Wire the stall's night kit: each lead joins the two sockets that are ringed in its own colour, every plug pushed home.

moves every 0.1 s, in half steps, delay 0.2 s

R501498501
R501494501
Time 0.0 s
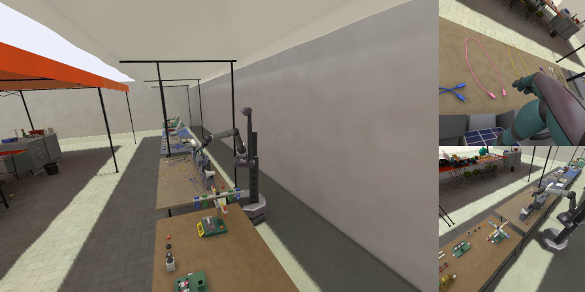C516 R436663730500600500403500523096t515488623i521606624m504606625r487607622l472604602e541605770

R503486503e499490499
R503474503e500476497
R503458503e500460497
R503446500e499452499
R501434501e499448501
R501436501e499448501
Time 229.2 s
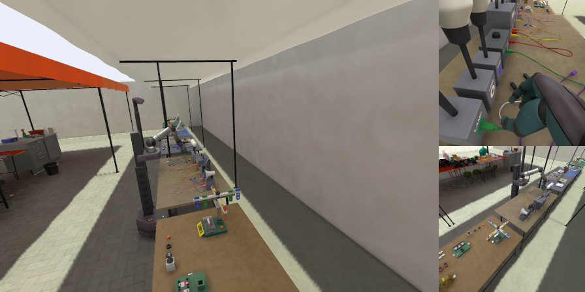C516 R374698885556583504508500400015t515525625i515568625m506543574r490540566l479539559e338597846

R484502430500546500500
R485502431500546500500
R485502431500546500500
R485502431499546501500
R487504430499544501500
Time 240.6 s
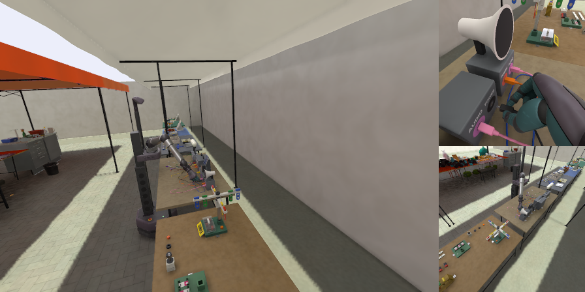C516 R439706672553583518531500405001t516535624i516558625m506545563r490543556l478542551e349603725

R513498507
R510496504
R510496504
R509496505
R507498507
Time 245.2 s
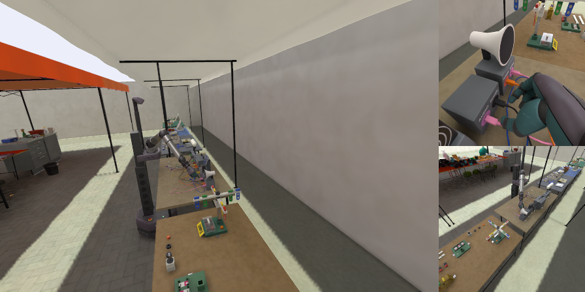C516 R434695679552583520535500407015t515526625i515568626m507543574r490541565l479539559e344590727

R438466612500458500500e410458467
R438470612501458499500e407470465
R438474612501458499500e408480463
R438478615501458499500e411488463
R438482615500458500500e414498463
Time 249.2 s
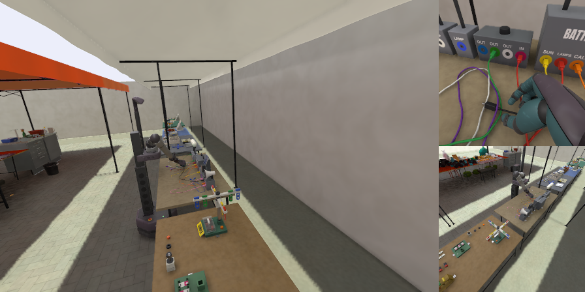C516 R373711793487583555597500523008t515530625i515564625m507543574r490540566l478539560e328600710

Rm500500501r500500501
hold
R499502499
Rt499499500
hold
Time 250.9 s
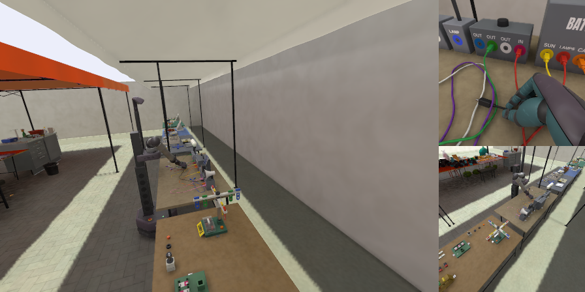C516 R375716792487583555597500524000t517538626i516554626m506543574r490540566l479539559e328606708

Rt501527489i505473488m500500497r500500497l500500497
Rt502534484i507466483m500500497
Rm500500497r500500497l501500497
Rm500500497r500500497
Rm500500497r500500497l500500498
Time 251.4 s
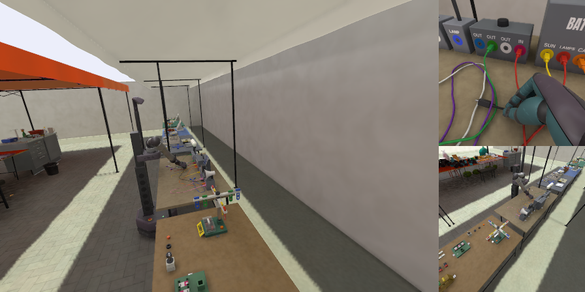C516 R375716792487583555597500524000t517542626i517552626m506543572r490540564l479539557e328606708

R497494503493498499500m500500497r500500497l500500498
R497484506477498495500m500500497l500500498
R497472509464500491500m500500497r500501497l500501498
R499466507456500489500t501525490i505476489m500500497l500501498
R499464507453500489500t501527489i505475488m500500497
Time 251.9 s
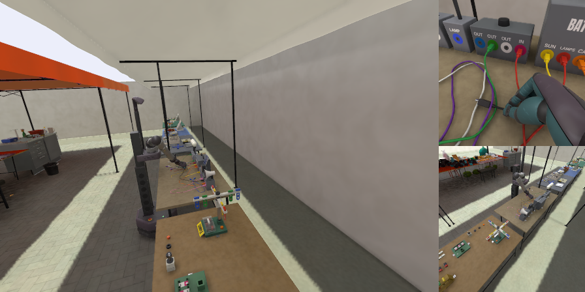C516 R374716792487585551597500524000t517542626i517552626m506543567r490540560l479539554e333601712

R497466506453500489500t501530487i505472486m500501498r499501498l500501499
R497466509453500489500t502533485i506470484l500501499
R496468510453502489500m500501499r500501499
R495470511453502489500r500502499l500501499
R495472511453500489500
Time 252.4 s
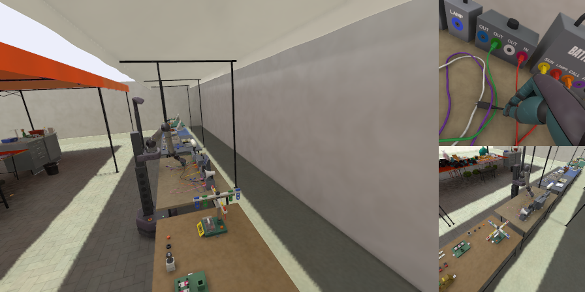C516 R375709793494598521597500525000t517542626i517552626m506544563r490541557l478541552e348575749

R496474513453500489500
R495476514453500489500
R495478514454500487500
R493480516453500489500
R493482516453500489500t501529487i505473486
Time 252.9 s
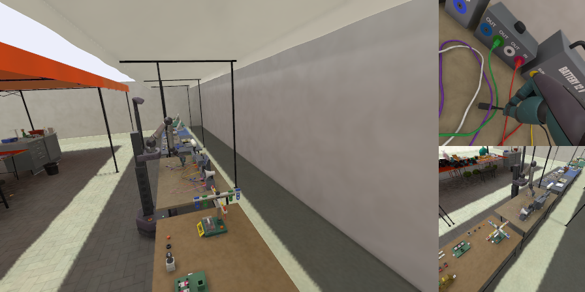C516 R375703794503599487597500524000t517542626i517552626m506545563r490543556l478542551e347564784

R493484516453500489500t502531486i506471485e461510623
R493488516453500489500t502532485i506470484
R493490516453502489500t501529487i505472486
R495490506462502491500t500522491i504479491
R498490490t500517494i503484494
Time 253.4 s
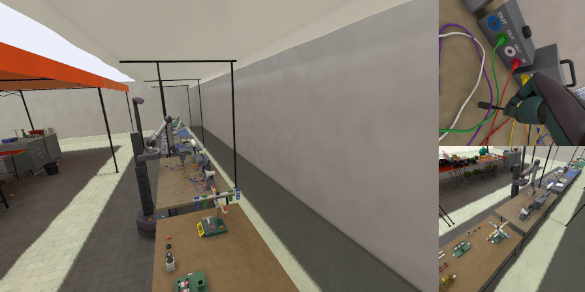C516 R374699796512588455597500525000t517542626i517552626m506545563r490543556l478542551e339564812

R505490472
R509490462
R507492466
R504494479
hold
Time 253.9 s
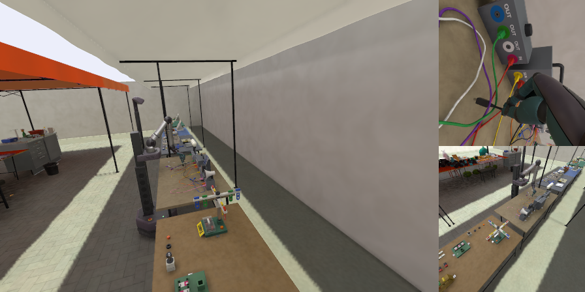C516 R374697794515579440597500524000t520541626i521551626m506545563r490543556l478542551e336566820

hold
hold
hold
R498500496
hold
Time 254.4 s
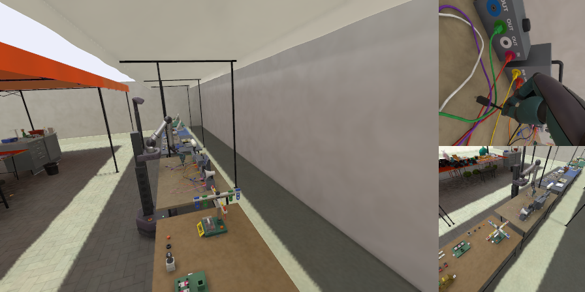C516 R375696791515579440597500524000t520541626i522551626m506545563r490543556l478542551e337566819

R500500494
hold
hold
hold
R500498494486500495500
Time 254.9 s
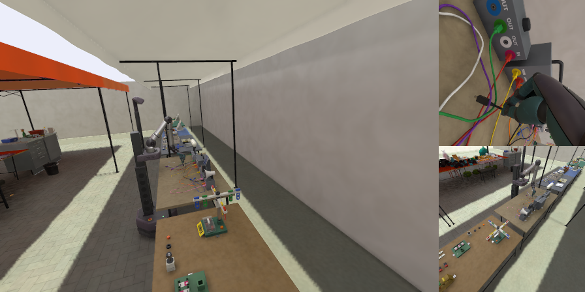C516 R375697791515579440597500524000t520541626i522551626m506545563r490543556l478542551e337566818

R500498492471500492500
R501500490460500490500
R500500489457500490500
R501500487457500490500
R501500487457500490500
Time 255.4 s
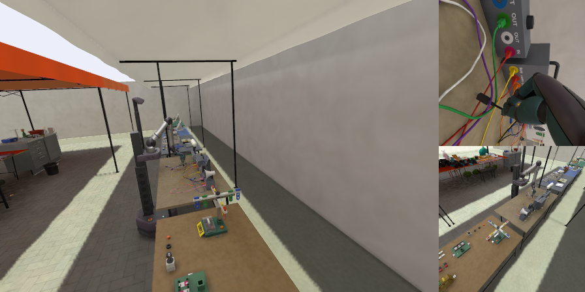C516 R376696790518568429597500524000t520541626i522551626m506545563r490543556l478542551e337570825

R502500486456500489500
R501500487457500490500
R500500489470500494500
R498500493484500496500
hold
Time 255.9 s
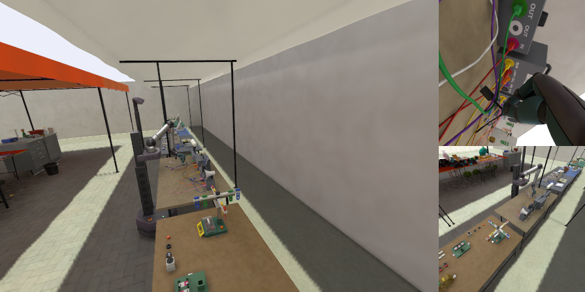C516 R376695787522541411597500524000t520541626i522551626m506545563r490543556l478542551e336583839

hold
hold
R502500510
R504502525503500500500
R508504544504500501500
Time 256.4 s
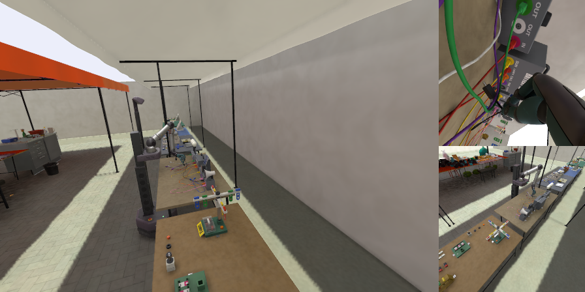C516 R376695786522537410597500524000t520541626i522551626m506545563r490543556l478542551e336587841

R512504555504500501500
R519504559504500501500
R526504557504500501500
R534504549
R538504538
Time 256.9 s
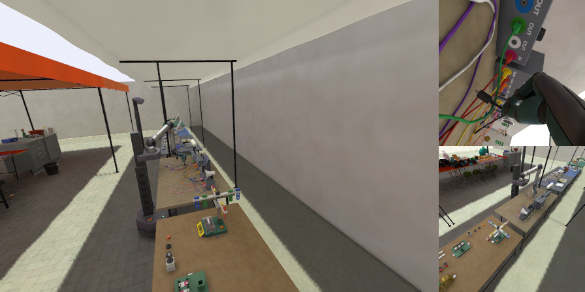C516 R379696796522539411597500524000t520541626i522551626m506545563r490543556l478542551e335585842

R535502527
R527502520
R516500509501498499500
R507500504
hold
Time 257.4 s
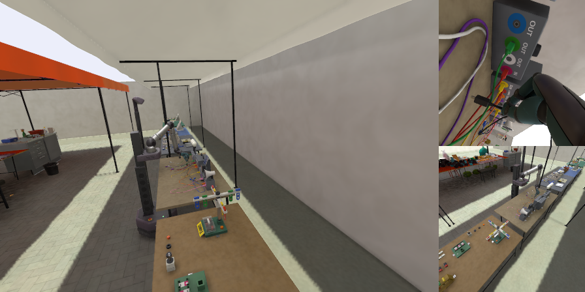C516 R386697804522540411597500524000t520541626i522551626m506545563r490543556l478542551e336586841

hold
hold
hold
R499498499506500503500
R497496497513500504500
R497494497521500506500
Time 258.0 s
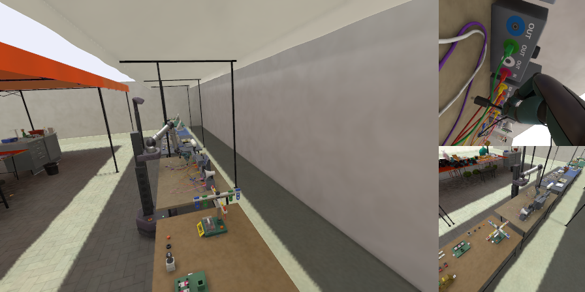C516 R387697804523541411597500524000t520541626i522551626m506545563r490543556l478542551e336586841

R497492494530500506500
R498490496537500507500
R497490494543500510500
R497490494546500513500
R496492493547500511500
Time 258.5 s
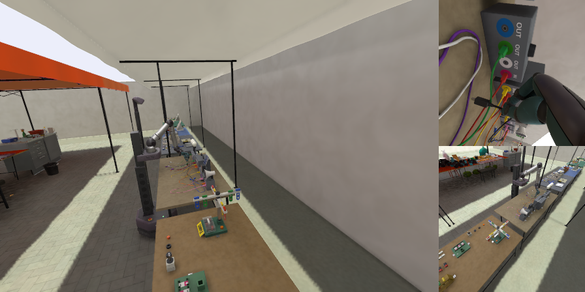C516 R386697805520558421597500524000t520541626i522551626m506545563r490543556l478542551e336578835

R497492494547500511500
R496492493547500511500
R496492493548500513500
R496492493548500513500
R497494492548500513500
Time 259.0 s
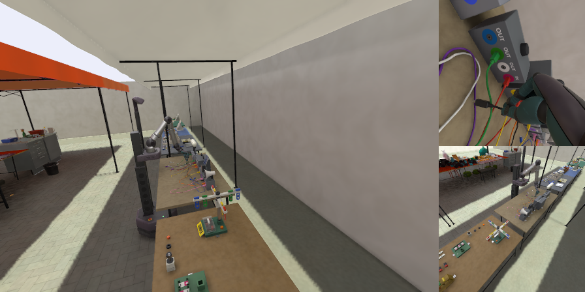C516 R386696805514582445597500525000t520540626i522550626m506545563r490543556l478542551e336566820

R498494490548502510500
R497494483548502510500t497521492i499483492
R496494477548502510500t496519493i498484493
R493494466548504513500t498521492i500482492
R493492461550504511500t500523491i504478490
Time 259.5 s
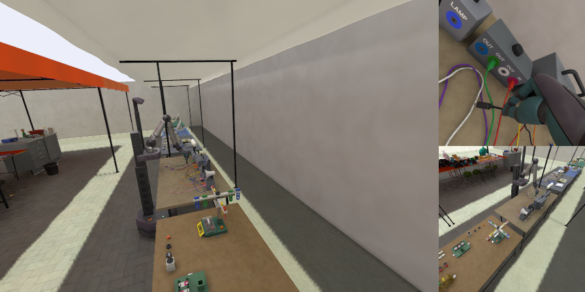C516 R385696804506597477597500524000t518541626i517552626m506545563r490543556l478542551e339559799

R493492455548506510500t500526489i504476488
R493492455547506509500t500529488i504473487
R493492458544506509500t501531486i505471485
R495494462540506507500t501532485i506469484
R496494469531504505500t502533485
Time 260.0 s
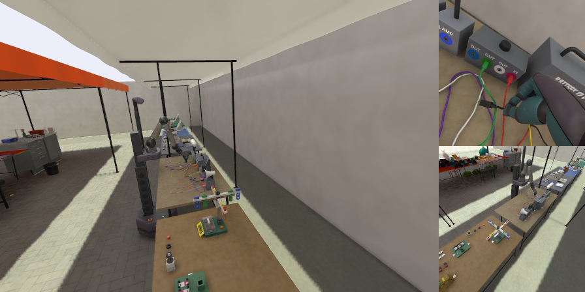C516 R383695797497599512598500520000t517541626i517551626m506545563r490543556l478542551e340560764

R498496476523502502500t501530487i505473486
R498496487513502501500t501527488i505476488
Rt500518493i503484493
R497498500503500500500i503484494
Rt500517494
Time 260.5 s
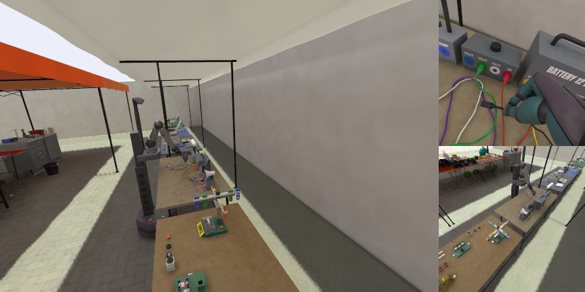C516 R383694793495595530598500517000t517542626i517552626m506545563r490543556l478542551e333568737

R499500499
hold
hold
hold
R497496500506502500500
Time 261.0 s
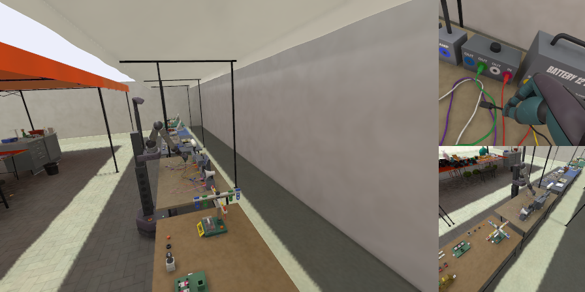C516 R383694793495595531598500517000t518540626i518550625m506545563r490543556l478542551e332569735

R497492497511502502500
R497486494521502504500
R497482492528504505500
R497476489537506505500
R497472486541506506500
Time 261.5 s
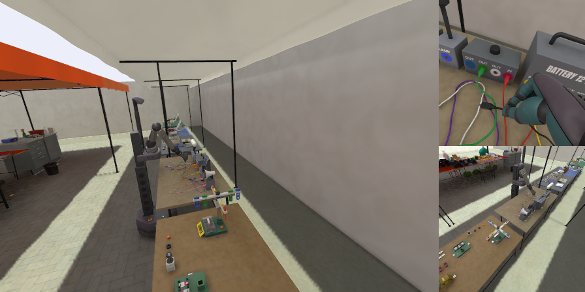C516 R383693793493592538599500517000t518540626i518550625m506545563r490543556l478542551e329572730

R497470486545506504500
R495472482545508504500
R495482459541514503500
R492494432533522500500
R489512404520530499500
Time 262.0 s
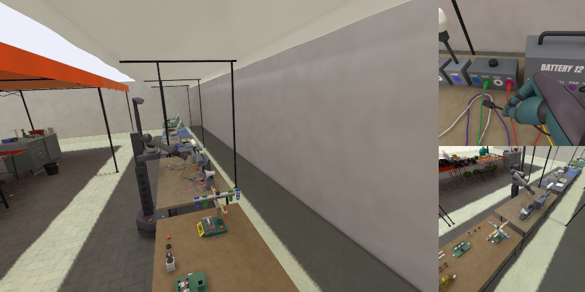C516 R382687791492576564599500511000t518540626i518550625m506545563r490543556l478542551e309595704

R487524391508534500500
R489526410500528500500
R492520438497520500500
R495512462497514500500
R498510470499510501500
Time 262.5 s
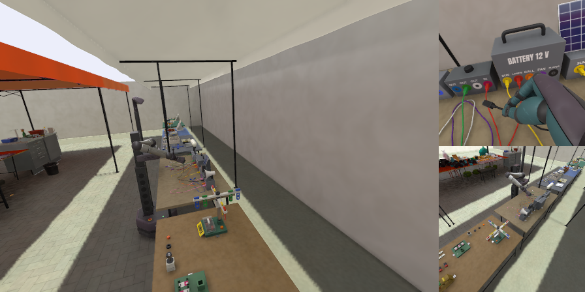C516 R381689772507568573600500491000t518540626i518550625m506545563r490543556l478542551e284613696

R496508472499510501500e489490503
R496508472499508501500e492482503
R496508472497508500500e500474506
R496508472497510500500e502478507
R498508470497510500500e500474506
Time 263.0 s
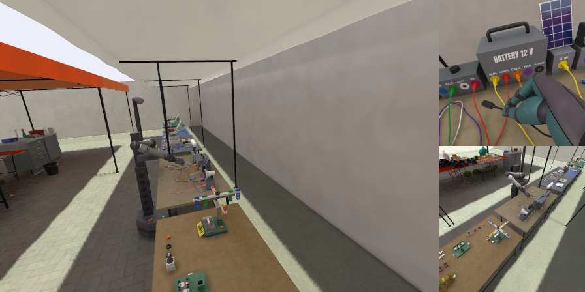C516 R380691765512569571599500483000t518540626i518550625m506545563r490543556l478542551e280612696

R496510469497510500500e500476506
R496510466497510500500e504476507
R495512468497510500500e503478506
R496510466499512501500e503480506
R496510466499512501500e503482506
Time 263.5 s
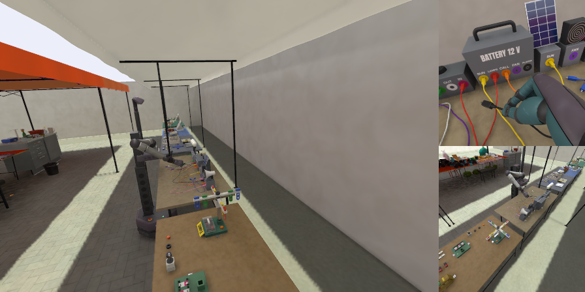C516 R380694758517570569597500476000t518540626i518550625m506545563r490543556l478542551e280607697

R496510466499512499500e503484506
R496514463497512500500e502486504
R492526454493516502500e500492503
R487540444490520505500e509490503
R484554444487522505500e543472507
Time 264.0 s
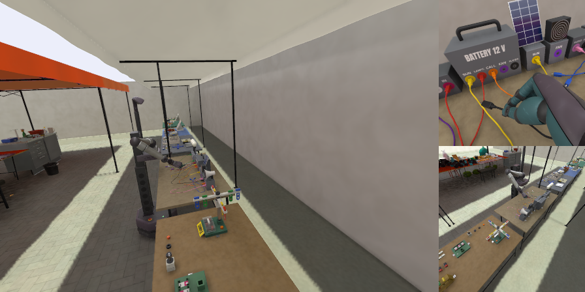C516 R379696750523571566595500468000t518540626i518550625m506545563r490543556l478542551e280602698

R483564448485522508500e590454516
R485566455482520508500e615452521
R489562465485516508500t498520493i501484493e609470518
R491554478489510506500e587492513
R495542490t498518494i501485494e562506507
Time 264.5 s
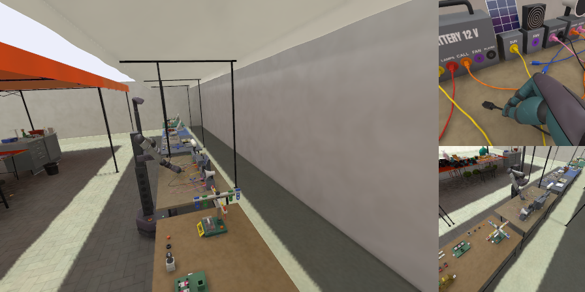C516 R376709739528578555589500454000t518540626i518550625m506545563r490543556l478542551e292596700

R497528497e540510504
hold
R499506501
hold
hold
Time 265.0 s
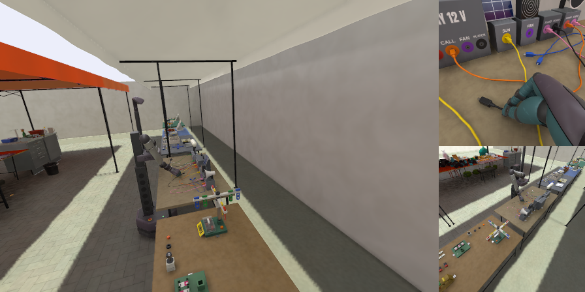C516 R376716736528581552587500451000t519541626i519551626m506545563r490543556l478542551e304596702

hold
hold
hold
R499498504
hold
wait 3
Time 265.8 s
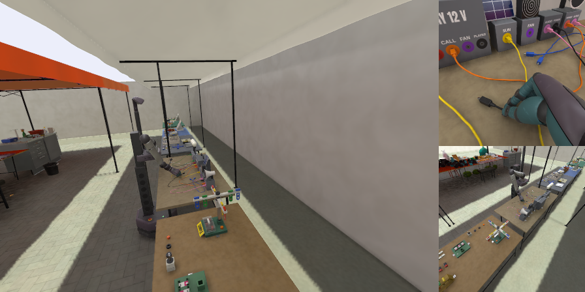C516 R376716737528581552587500452000t519541626i519551626m506545563r490543556l478542551e305596702

Rt497510496i499491496m500500503r500499502l500499501
Rt497496498i498505499m500499506r500498506l501498505
R500500503t497486499i498515501m500499511r500499506l500499506
Rt498485499i498520501m500499508r500498508l501498507
Rt498486499i498515500m500500502r500499505
Rt498490498i499506499m500500502r500499503
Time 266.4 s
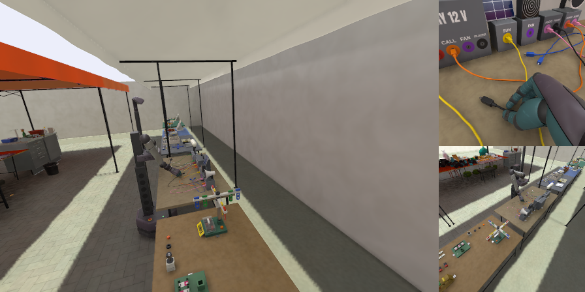C516 R376716737528581552587500452002t516534625i517559626m506543571r490541561l478540556e305596702

Rt499493499r500500501l500500501
R499498501
R502494504t500501501e509492505
R503486508499502499500t501511499i501492498m500500498r500500499l500500499e523480513
R506480517496508502500t502519497i502484496m500500497r500500497l501500497e552462530
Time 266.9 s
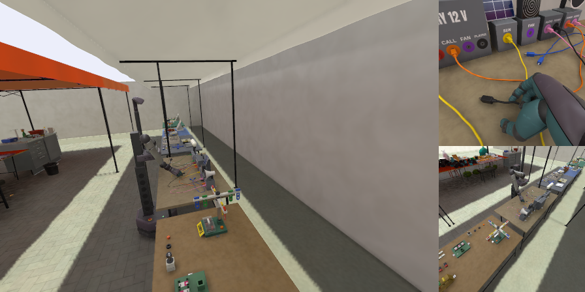C516 R376716737528581552587500452020t515521623i515569625m506543574r490540566l479539559e305596702

R508476521494514503500t500502501i499501501m499500500r500500501l501500500e573452544
R506482517494512503500t500502500i500499500m500500501r500500501
R503490508496508502500t499492502i498509502m500500502r500500502l500500502
R500496503i499505501
hold
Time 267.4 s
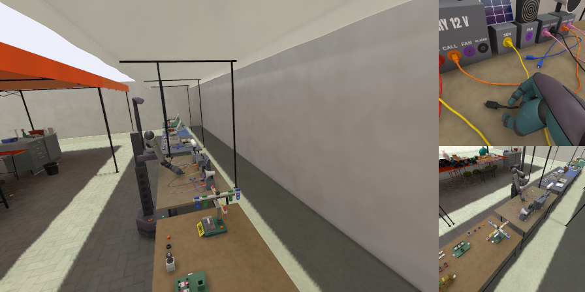C516 R377713740531582548584500446007t515531623i516562624m506543574r490540566l479539559e315589708

hold
hold
R506500505500494500500
R513498512500490500500
R522498521500482500500
R526498525500480500500
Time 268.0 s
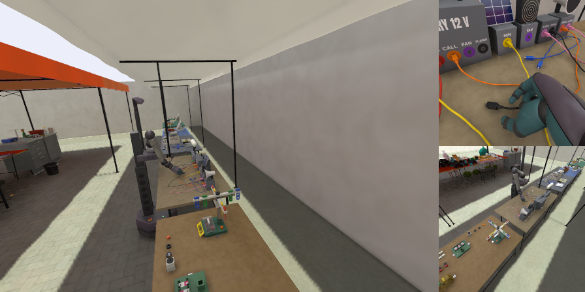C516 R378712740530583547585500447014t515526624i515567626m506543574r490540566l479539560e316589709

R525508526499480501500
R521516525500484500500
R515522519500490500500e518526495
R509520514e511524494
R504514507
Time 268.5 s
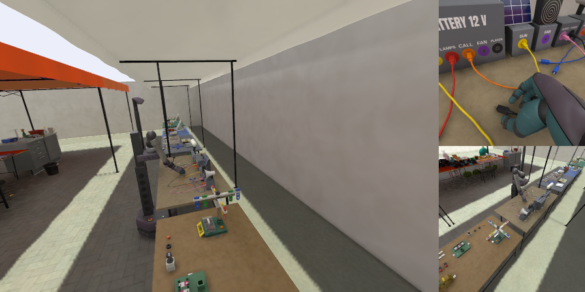C516 R382714745523583551591500458014t515526624i515567626m506543574r490540566l479539560e319590710

hold
hold
hold
Rt499505500i500495500
hold
Ri500494500
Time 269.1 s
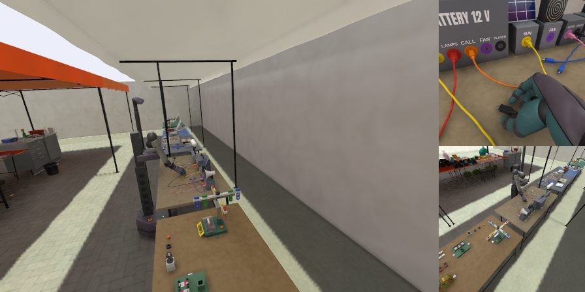C516 R383716746523583551591500459014t515526624i515567625m506543574r490540566l479539560e321593709

Rt499505500i500494500
Ri501494500
Rt499505500i501493500
Rt499505500i501493500
Rt499502499i500497499
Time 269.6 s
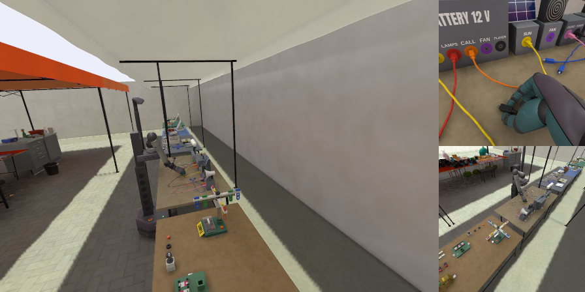C516 R383716746523583551591500459004t516532625i516559626m506543574r490540566l479539560e321593709

Rt500512496i502488495m500500499r500500499l500500499
Rt501522492i504479490m500500497r500500497l500500497
Rt502530488i505472486l501500497
Rm500500497r500500497
Rm500500497r500500497l501501497
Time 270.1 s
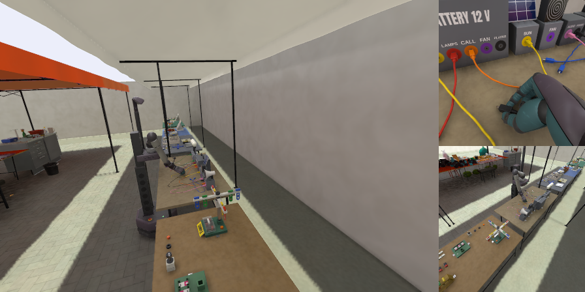C516 R383716746523583551591500459001t516534625i516555625m506543572r490540564l479539558e321593709

Ri505473486m500500497
R497492500m500500497r500500497
R497478497m500500497r500500497l500500498
R496456493t502525489i505476488m500500497l500500498
R495434487t502517494i503483493m500500497r500501497l500500498e458442513
